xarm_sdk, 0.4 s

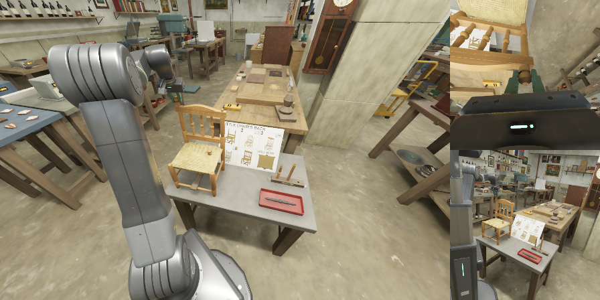R 598 -377 493, 31 -27 -91, 66 75 0, 25. Base. Head -43 42. Camera -107 -58 816, 54 -50 -67, -68 -73 0
arm.set_servo_cartesian([597.6, -377.2, 493.0, 179.8, 24.6, 138.4])
arm.set_gripper_position(193)
base.move(0.0, 0.0, 0.0)
head.move(-42.8, 42.1)

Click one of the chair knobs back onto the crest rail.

arm.set_servo_cartesian([611.2, -389.1, 503.4, 179.8, 24.8, 138.4])
arm.set_gripper_position(0)
